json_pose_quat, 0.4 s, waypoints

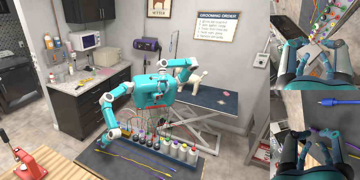R 450 -549 958, -43 -51 -75, 88 -6 -47, 32, tips 0 -22 123, 23 0 123, 0 23 123, -22 0 123. L 412 -59 1334, 59 -11 -80, -69 -58 -43, 44, tips 0 28 123, 29 0 123, 0 -29 123, -28 0 123. Base. Camera 1383 -461 1923, -86 17 -48, 20 98 -1
{"right": {"position": [0.450, -0.549, 0.958], "rotation": [0.013, 0.633, 0.687, -0.356], "gripper": 0.032, "thumb": [0.000, -0.022, 0.123], "index": [0.023, 0.000, 0.123], "middle": [0.000, 0.023, 0.123], "ring": [-0.022, 0.000, 0.123]}, "left": {"position": [0.412, -0.059, 1.334], "rotation": [0.096, -0.834, 0.450, -0.304], "gripper": 0.044, "thumb": [0.000, 0.028, 0.123], "index": [0.029, 0.000, 0.123], "middle": [0.000, -0.029, 0.123], "ring": [-0.028, 0.000, 0.123]}, "base": [0.000, 0.000, 0.000]}

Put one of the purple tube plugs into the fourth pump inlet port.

{"right": {"position": [0.425, -0.580, 0.928], "rotation": [0.010, 0.638, 0.682, -0.356], "thumb": [0.000, -0.023, 0.123], "ring": [-0.022, 0.000, 0.124]}, "left": {"gripper": 0.045, "thumb": [0.000, 0.029, 0.123], "ring": [-0.029, 0.000, 0.123]}}
